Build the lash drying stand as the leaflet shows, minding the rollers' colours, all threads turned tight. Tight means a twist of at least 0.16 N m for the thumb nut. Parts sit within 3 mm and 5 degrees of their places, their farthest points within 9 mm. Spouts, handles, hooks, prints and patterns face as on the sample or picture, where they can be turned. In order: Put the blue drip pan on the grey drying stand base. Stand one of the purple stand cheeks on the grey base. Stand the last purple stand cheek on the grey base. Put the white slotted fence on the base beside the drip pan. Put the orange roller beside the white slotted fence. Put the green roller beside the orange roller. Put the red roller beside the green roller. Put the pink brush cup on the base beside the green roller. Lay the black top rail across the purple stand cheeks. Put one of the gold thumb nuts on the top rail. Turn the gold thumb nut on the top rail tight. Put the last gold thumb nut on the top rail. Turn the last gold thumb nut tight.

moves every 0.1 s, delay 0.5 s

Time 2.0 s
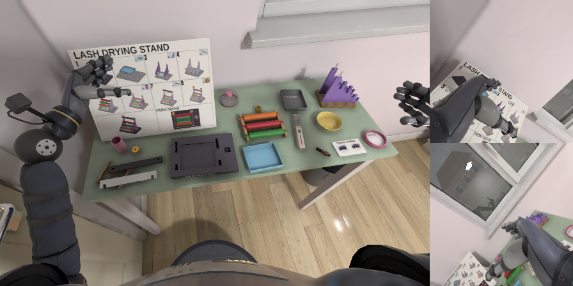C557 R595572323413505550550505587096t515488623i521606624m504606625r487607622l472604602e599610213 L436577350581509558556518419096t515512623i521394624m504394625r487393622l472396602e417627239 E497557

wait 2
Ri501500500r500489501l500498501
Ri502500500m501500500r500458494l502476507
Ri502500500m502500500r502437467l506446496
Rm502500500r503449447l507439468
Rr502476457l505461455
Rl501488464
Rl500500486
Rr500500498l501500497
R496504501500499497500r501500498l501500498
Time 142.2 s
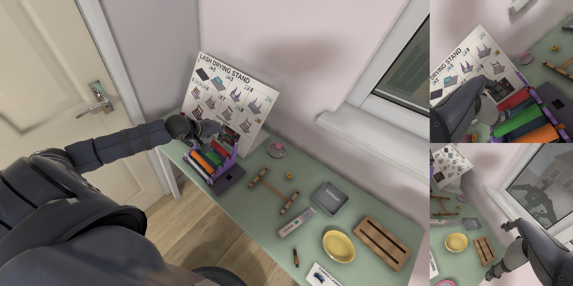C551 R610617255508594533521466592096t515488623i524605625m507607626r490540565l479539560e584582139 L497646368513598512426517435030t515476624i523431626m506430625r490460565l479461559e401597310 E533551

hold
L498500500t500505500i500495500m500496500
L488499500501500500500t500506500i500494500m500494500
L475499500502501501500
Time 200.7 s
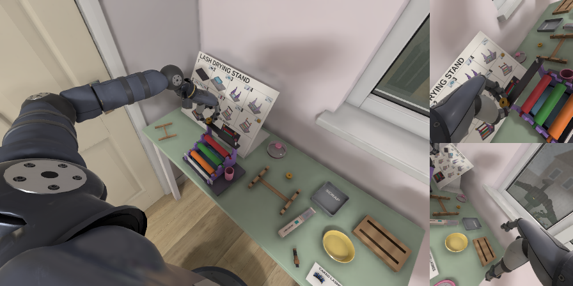C551 R610617255508594533521466592096t515488623i524605625m507607626r490540566l479539560e584582139 L490632386501600500404501473017t516470624i524437626m506438625r490459557l479460552e407574330 E533551

L500499500500517501500t499492498i499504499
Lt499491498i499505499
hold
Lt500491498m500505498
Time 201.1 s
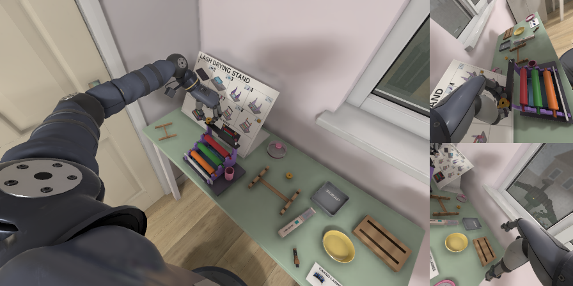C551 R610617255508594533521466592096t515488623i524605625m507607626r490540566l479539560e584582139 L490632386502600501407501538017t515470624i524438625m506438625r490458556l478459551e421579336 E533551

hold
Lt500493499i499503499m500504499
L500500499500499500500t500497499i500501499m500501499
L500500499500495500500t500501500i500499500m500499500
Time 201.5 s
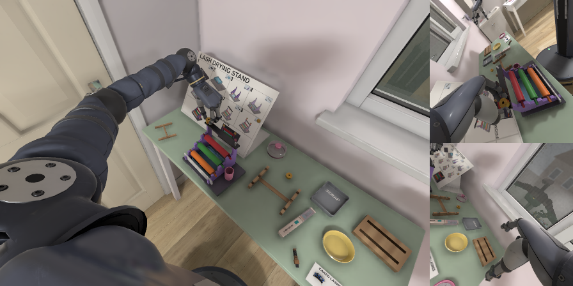C551 R610617255508594533521466592096t515488623i524605625m507607626r490540566l479539560e584582139 L490632386501600500424501565017t514470624i524438625m506438625r490457556l478458551e431578340 E533551

L499499500500485500500t500502500i500498500m500498500
L499498500500474500500t500503500i500497500m500497500e471498490
L499498499500462500500t500504500i500496500m500496500
L499498499499454499500t500503500
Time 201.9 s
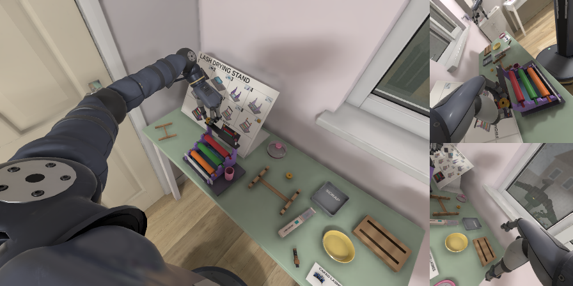C551 R610617255508594533521466592096t515488623i524605625m507607626r490540566l479539560e584582139 L490632386501600500424501565018t514470624i524438625m506438625r490457556l478458551e431578340 E533551

L500498499499454499500t501501500i500497500m500497500r500502504l500502504
L501498499500458499500l500501503
L501499499500460499500t501500500r500502507l501502506
L501500499499462499500r500500504l501500503
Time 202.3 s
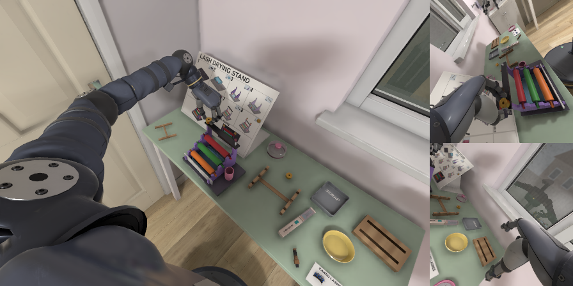C551 R610617255508594533521466592096t515488623i524605625m507607626r490540566l479539560e584582139 L490632386501600501411500546022t514473624i524435625m506435625r490457556l478458551e424578338 E533551

L500501499499464499500r500500504l500500503
L500501500499463500500r500500502l500500502
L500500500499462500500r500500502
L501499501500460499500m501500500r500500502
